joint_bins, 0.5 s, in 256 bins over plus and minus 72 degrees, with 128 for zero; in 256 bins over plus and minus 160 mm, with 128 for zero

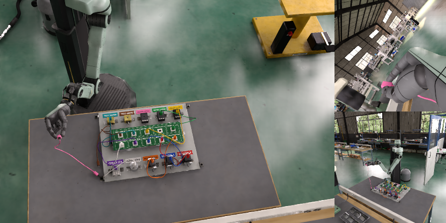R joints 76 39 109 -9 -59 94, 268 -736 1225, 69 -73 -1, -73 -69 0, 4, tips 21 40 149, 21 73 150, 8 55 75, -14 52 68. Torso joints 513. Base. Camera 902 -1220 2754, -13 47 -87, 92 39 8

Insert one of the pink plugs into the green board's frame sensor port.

127 156 122 128 106 125 0 128 129 128 128 127 128 128 127 129 128 128 128 128 128 128 128
